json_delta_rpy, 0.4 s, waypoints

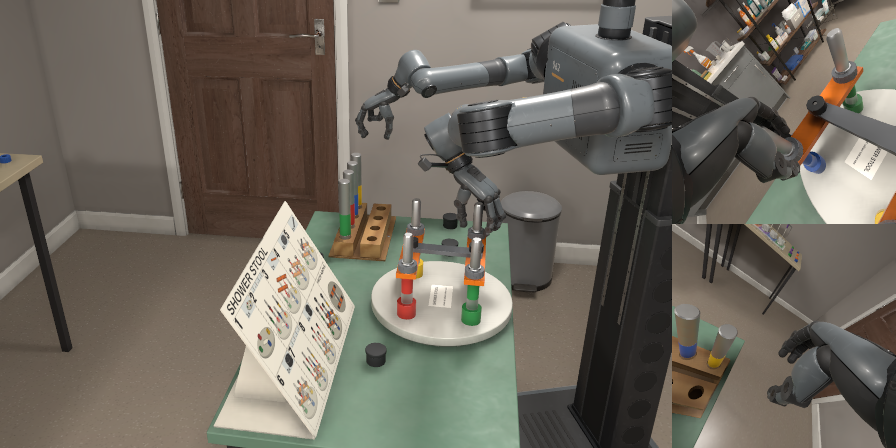R 430 -521 234, 0 -1 -100, 86 -51 0, 49, tips 17 14 124, 26 79 124, 6 80 125, -13 41 67. L 293 -37 174, 0 0 -100, 71 -70 0, 44, tips 17 -16 124, 26 -77 125, 6 -77 124, -13 -40 67. Base. Camera 801 1314 916, -12 -88 -46, -99 15 -3

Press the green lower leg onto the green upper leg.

{"right": {"position": {"x": -0.5, "y": -0.3, "z": -0.2}, "thumb": {"thumb_x": 0.0, "thumb_y": -0.2, "thumb_z": 0.0}, "index": {"index_x": 0.2, "index_y": 0.5, "index_z": 0.4}, "middle": {"middle_x": 0.0, "middle_y": -0.1, "middle_z": 0.0}, "ring": {"ring_x": -0.2, "ring_y": 0.1, "ring_z": -0.3}}, "left": {"position": {"x": 0.8, "y": 0.4, "z": -4.4}, "rotation": {"roll": 0.0, "pitch": 0.0, "yaw": -2.5}, "grip": 0.32, "thumb": {"thumb_x": 0.0, "thumb_y": -6.5, "thumb_z": 0.0}, "index": {"index_x": -1.1, "index_y": 6.6, "index_z": 0.0}, "middle": {"middle_x": 0.0, "middle_y": 8.4, "middle_z": 0.5}, "ring": {"ring_x": -0.2, "ring_y": -0.6, "ring_z": -0.3}}}
